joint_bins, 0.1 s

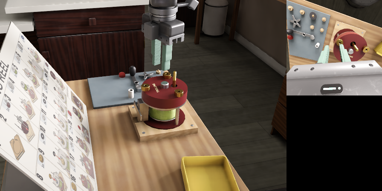R joints -14 42 80 0 58 146, 590 65 146, 0 0 -100, -75 67 0, 29. Torso joints 471. Camera 480 811 515, 17 -83 -53, -98 -21 1

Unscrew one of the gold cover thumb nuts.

127 126 131 128 127 148 66 128
